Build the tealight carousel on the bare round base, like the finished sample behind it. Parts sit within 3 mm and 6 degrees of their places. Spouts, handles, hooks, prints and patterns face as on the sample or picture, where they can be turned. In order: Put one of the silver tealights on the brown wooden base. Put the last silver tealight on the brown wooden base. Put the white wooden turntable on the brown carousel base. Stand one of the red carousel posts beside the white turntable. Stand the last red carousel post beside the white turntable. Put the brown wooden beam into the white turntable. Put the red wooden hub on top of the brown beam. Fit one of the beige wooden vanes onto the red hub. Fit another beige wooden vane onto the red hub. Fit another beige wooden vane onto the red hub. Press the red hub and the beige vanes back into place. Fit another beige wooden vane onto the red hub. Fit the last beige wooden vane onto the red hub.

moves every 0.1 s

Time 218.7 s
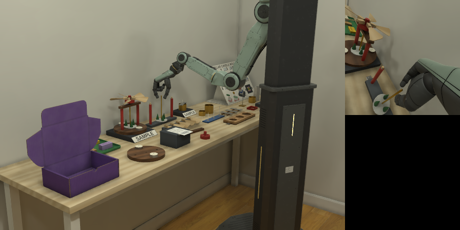C516 R484643865495600501401495515012t520534649i521579650m508552589r487549580e586610818

R501507499
hold
R500500500
hold
Rt500502500
R500500500500499500500t500505500i500496500
hold
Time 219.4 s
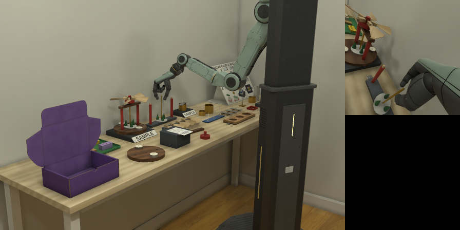C516 R484645865495600501401495515010t520536649i521578650m508552589r487549580e587611818

Rt500504500i500496500
Rt500504500i500496500
Rt500504500i501496500
Rt500504500i501496500
Rt500504500i501496500
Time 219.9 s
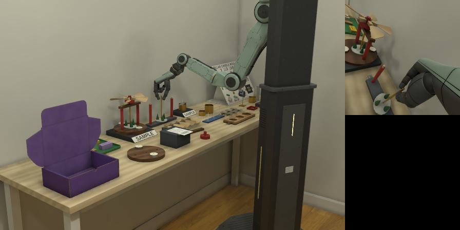C516 R484645865495600501401495515001t520541649i522572650m508552589r487549580e587611818

Rt500504500i500496500
Rt500504500i500496500
Rt500504500i500496500
Rt500501500i500499500
Rt500504498i500496498m500500499r500500499
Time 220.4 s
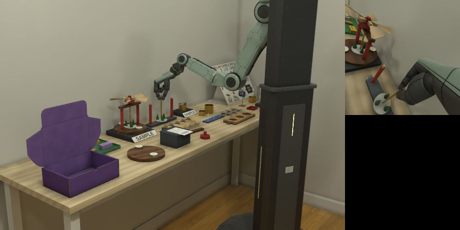C516 R484645865495600501401495515000t520545649i522568651m508552589r487549580e587611818

R500499500t500508497i501493497m500500496r500500496
R500495500t501510497i502491497
R500490500t501509497m500500496r500500496
R500485500m500500496r500500497
R500480498i501491497m500500496r500500497
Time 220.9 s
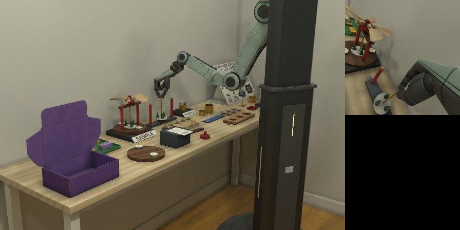C516 R484641865495600501401495515000t520547648i523567650m508552584r487549575e586610818

R502475489m500500496r500500497
R504473477499501500500m500500496r500501497
R506476463
R508480453500502500500m500500497r500501497
R509486448500503499500
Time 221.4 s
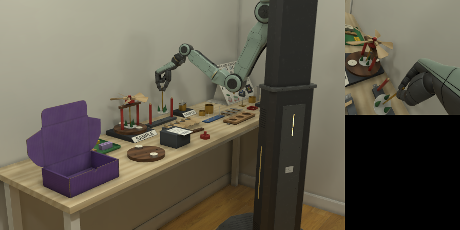C516 R487628849494600501402494517000t520547648i522567650m508552579r487550571e588612812

R508491446500503499500m500501497r500501497
R506494446500503500500
R505495446499503500500
R504495446499503499500
R502495446499502499500
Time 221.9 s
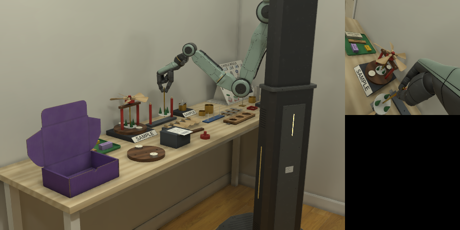C516 R490624819495600502403495523000t520547648i522567650m508553576r487551568e593616800

R500495445499502500500
R498495446500503500500
R496495446500503500500
R494495446499502500500
R492495447499502499500
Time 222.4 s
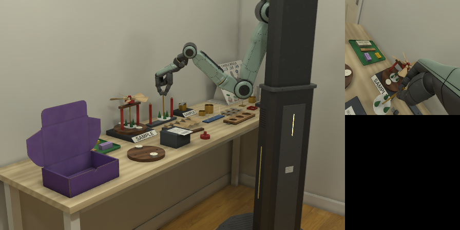C516 R489621789495600502404494528000t520547648i522567650m508553576r487551568e592615791

R490495447499503500500
R488496447500503500500
R486496447500502500500
R484498447499502500500
R483501448499503500500
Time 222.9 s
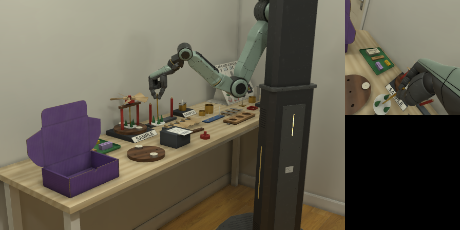C516 R481619759495600502406495534000t520547648i522567650m508553576r487551568e581610778

R482505450499503500500
R482510451500503500500
R483518454
R484525459499502501500
R489530471
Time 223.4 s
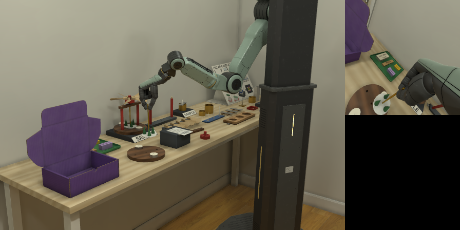C516 R472627732496600503408495539000t520547648i522567650m508553576r487551568e572602765

R494531484
R497525494
R499516500t502509497m500501500r499501499
hold
R501502501
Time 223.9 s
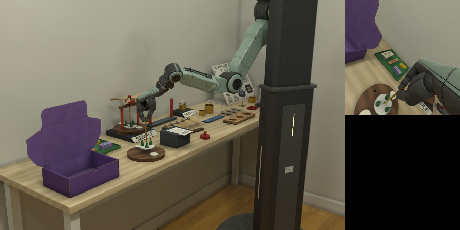C516 R470638728496600502408495539000t520547648i522567650m508554576r486551567e573602764

hold
hold
hold
R500501502
R500502503
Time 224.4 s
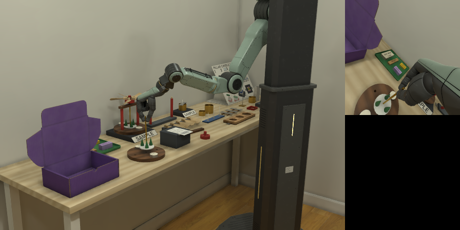C516 R470639728495600502408495539000t520547648i522567650m508554576r486552567e573603764

R499503504501499500500
R499503504501498500500
hold
hold
hold
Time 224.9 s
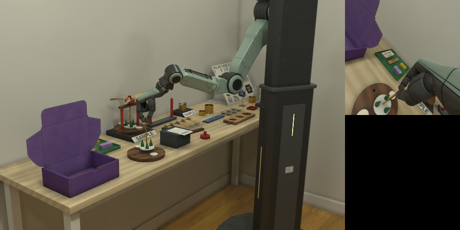C516 R470640730495600503407495537000t520547648i522567650m508554576r486552567e574603765

R500500498
R499500496
R498500495499500500500
R498499496
R499499498
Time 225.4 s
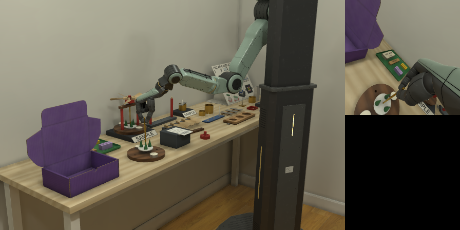C516 R469640728495600502407495537000t520547648i522567650m508554576r486552567e573602764

hold
hold
R501501502
R501501503
R501501505
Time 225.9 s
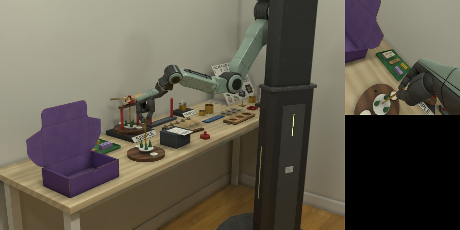C516 R469640728495600502407495537000t520547648i522567650m508554576r486552567e573603764

R501501507
R500503505
R500504502500499501500
R500504500
R501503500501500500500
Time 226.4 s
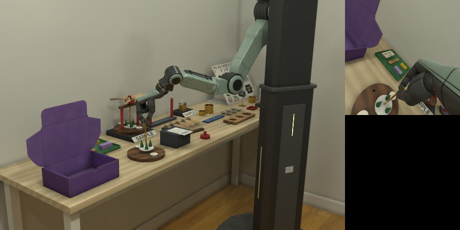C516 R469642730494600502407494537000t520547648i522567650m508554576r486552567e574604766

R501503500
hold
hold
R501501501
R501498501
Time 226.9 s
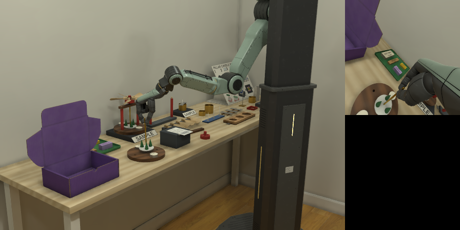C516 R469641730495600502407494537000t520547648i522567650m508554576r486552567e574604766

R501496500
R500495499
R500496500
hold
hold
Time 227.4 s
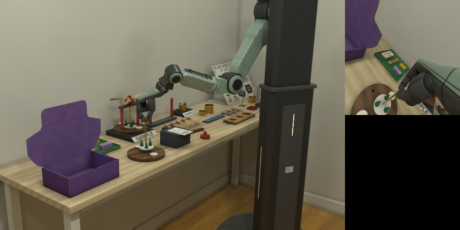C516 R469640730495600502407494537000t520547648i522567650m508554576r486552567e574603765

hold
R500500498
R499501496499500499500
R499503495
R499504496
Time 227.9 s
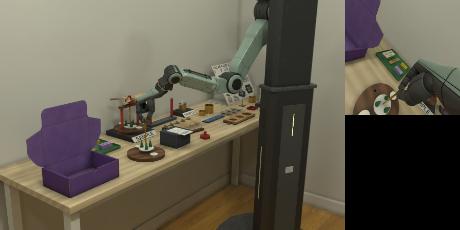C516 R469641729496600502407495537000t520547648i522567650m508554576r486552567e573603765

R500504498
R500503500
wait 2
R500500500
hold
R501500500
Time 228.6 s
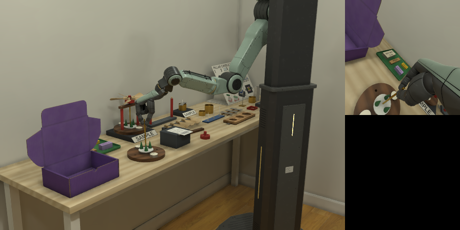C516 R469642728496600502407495537000t520547648i522567650m508554576r486552567e573603765

R501502500
R500504500
R500505500
R500504500t502508498
hold
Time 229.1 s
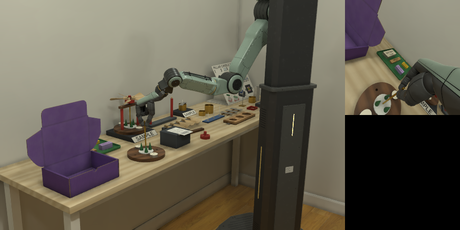C516 R469644728496600502407495537000t520547648i522567650m508554576r486552567e573603765

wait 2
Rt501504499i501495499
R500500500t500500499i500499500
Rt500499500i500501500
hold
Rt500499500i500501500
Ri499502500
Rt500495500i499505500m500500501r500500501
Rt500491500i499509500m500501504r500498506
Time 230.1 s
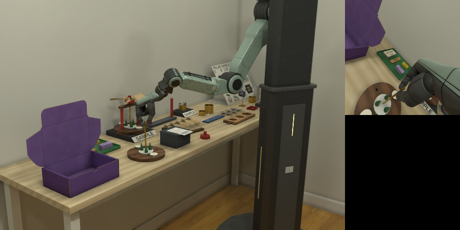C516 R469644728496600502407495537000t520543648i521570650m508554576r486552567e573603765

Rt500490500i499509500m500498508
Rm500496507r501499506
Rm500498507r501499506
Rm500500506r501499506
Rr500499505
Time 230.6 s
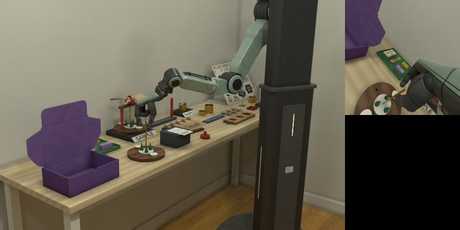C516 R469644728496600502407495537012t520534648i521579650m508552587r487549577e573603765

hold
hold
R500494501t500501500m500500501
R500488501
R500480500
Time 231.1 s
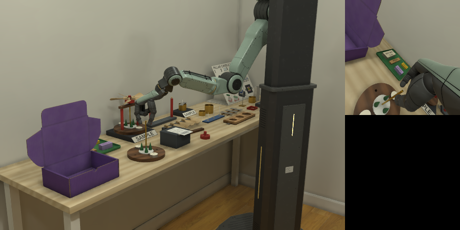C516 R469643728495600502407495537012t520534648i521579650m508552589r487549580e573603765

R501473502
R500472515
R500475530
R500480542
R500484550500499500500
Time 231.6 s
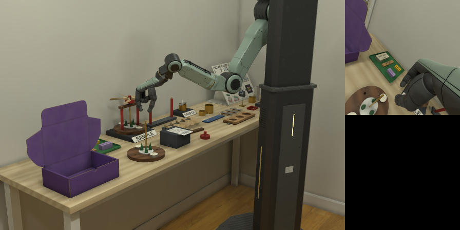C516 R469628740495600501407495537012t520534648i521579650m508552590r487549580e572604769

R501488552
R500489552
R500489553501500500500
R500489553
R500489553
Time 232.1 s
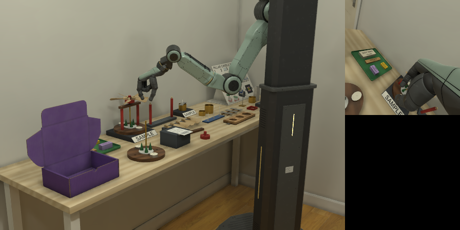C516 R469621770495600501407495536012t520534648i521579650m508552590r487549580e574607782

R500489553501499500500
R500490553
R500492553
R499494553500500500500
R499496553
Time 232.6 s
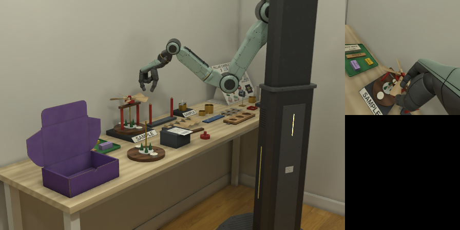C516 R469617799495600502406495534012t520534648i521579650m508552590r487549580e574608793

R500498554
R500501554501499501500
R500507553
R500513552
R500521548500500500500
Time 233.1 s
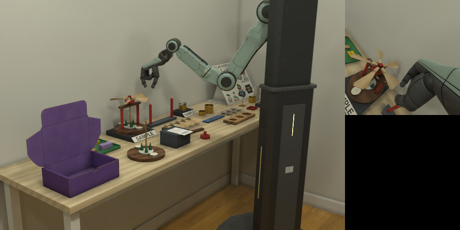C516 R469619829494600502406494533012t520534648i521579650m508552590r487549580e574607805

R500529542
R501539532
R501544521
R500542510
R500535503501500501500
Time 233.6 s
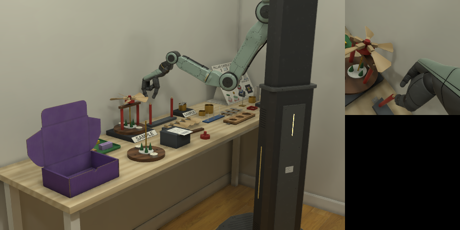C516 R469640845495600501406495533012t520534648i521579650m508552590r487549580e579609810

R500525500
R501515499
R501507499
hold
hold
Ri500498500
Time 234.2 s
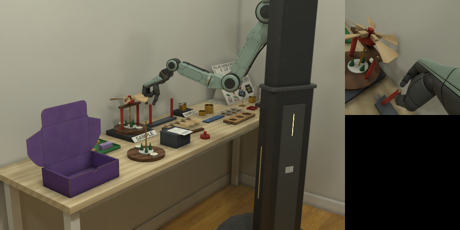C516 R469647845494600502406494533012t520534648i521579650m508552590r487549580e581610809

R500501500t499504500i500495500
hold
R500500500t500504500i501495500
Rt500503500i500495500
Rt500503500i500495500
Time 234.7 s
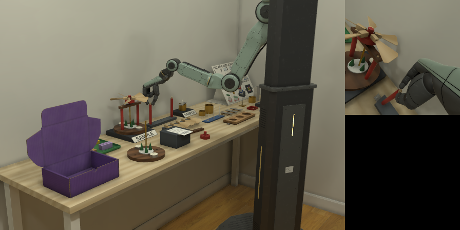C516 R469648845494600502406494533003t519539648i521572650m508552590r487549580e581610809

Rt500503500i500495500
Rt500503500i501495500
Rt500504500i501495500
Rt501500500i500498499
R500499500t501504499i501495498m500500499r500500499
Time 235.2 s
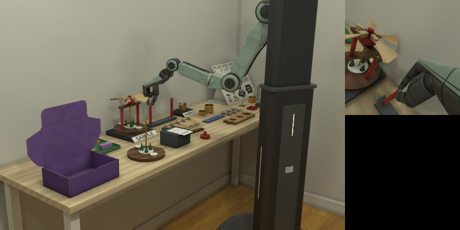C516 R469647845494600502406494533000t520541649i522567650m508552590r487549580e581610809

R500496500t501506498i501494497m500500496r500500496
R500491500t500508498i501493498
R500486500t500509498i501492498m500500496r500500496
R501482499t501510497m500500496r500500497
R502476496500499499500i502490497m500500496r500500497
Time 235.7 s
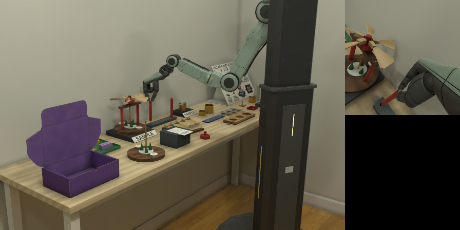C516 R469640845494600502406494533000t519543648i522566650m508552584r487549574e580610809

R504470492t502510497m500500496r500501497
R510466481
R515466470m500500496r500501497
R518472462499499500500
R520480457m500500497r500501497
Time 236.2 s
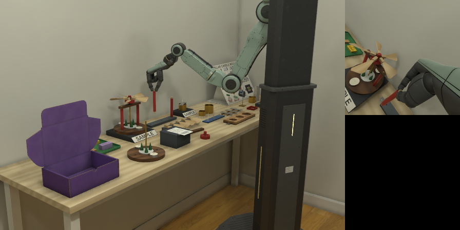C516 R475624833494600502405493532000t519543648i523566650m508552578r487550570e581611806

R520486454m500501498
R519490453500499499500
R518493451t503510497m500501499r500501499
R516496450499499500500
R513498449
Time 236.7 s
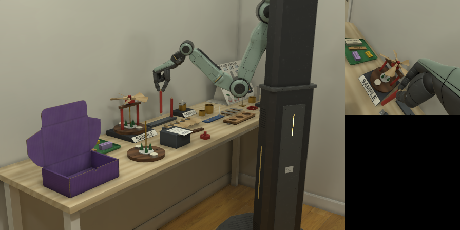C516 R486619803493600502405493530000t519543648i523566650m508554576r487551568e589614796

R510499448500499499500
R507500448500498499500
R504501448
R501502449
R498503449499499500500
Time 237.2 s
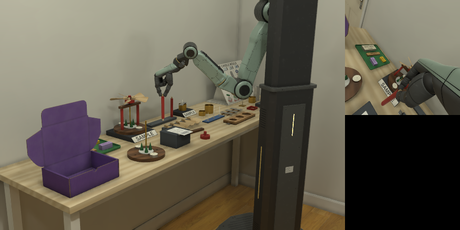C516 R488619775493600502405493529000t520543648i523566650m508554576r487552568e590615787

R496505449
R494508449499499500500
R492512450
R491516453500498500500
R492523458
